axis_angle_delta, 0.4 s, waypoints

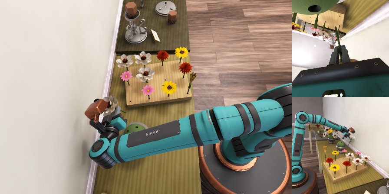R 736 49 198, 20 -87 -44, 80 41 -44, 10. Base. Camera 484 285 888, 18 -42 -89, -97 -22 -9

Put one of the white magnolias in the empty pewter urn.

position: -0.1 7.0 1.5; rotation: 0.04 0.61 0.79 27.7; gripper: 0.0
base: 0.0 0.0 0.0
